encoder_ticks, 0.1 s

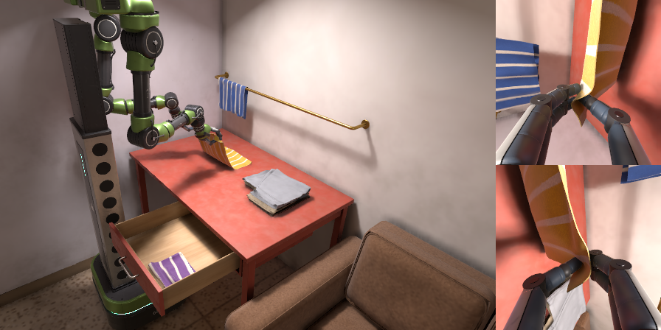R joints -24 -13 110 -6 -81 20, 498 -87 983, 83 6 -55, 55 4 83, 0, tips 0 -3 141, 12 5 144, -12 5 144. L joints -20 -18 114 -7 -80 24, 481 141 983, 84 6 -54, -54 -4 -84, 0, tips 0 6 146, 12 -4 148, -12 -5 148. Torso joints 792. Base. Camera -394 -1556 1747, 53 70 -47, 81 -58 4
1770,1900,3301,1984,1121,2280,0,0,-3,141,12,5,144,-12,5,144,1821,1848,3341,1968,1133,2326,0,0,6,146,12,-4,148,-12,-5,148,792,0,0,2048

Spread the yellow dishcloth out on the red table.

1760,1873,3291,1999,1114,2285,0,0,10,134,12,-7,138,-12,-7,139,1804,1824,3329,1985,1119,2343,0,0,-21,130,12,16,137,-12,16,137,792,0,0,2048
